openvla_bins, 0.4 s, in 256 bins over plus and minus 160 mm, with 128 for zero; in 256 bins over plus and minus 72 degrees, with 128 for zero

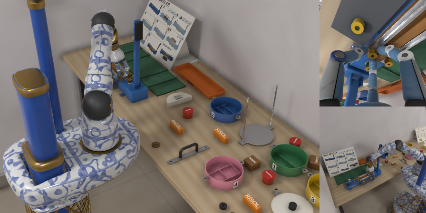R -195 -152 2242, 17 83 53, 74 -46 48, 24, tips 0 -19 146, 18 10 147, -17 10 147. Base. Camera 1245, 0 -82 -58

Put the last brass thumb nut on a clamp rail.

128 128 128 114 61 85 44 128 127 128 128 128 128 128 128 128 128 128 128
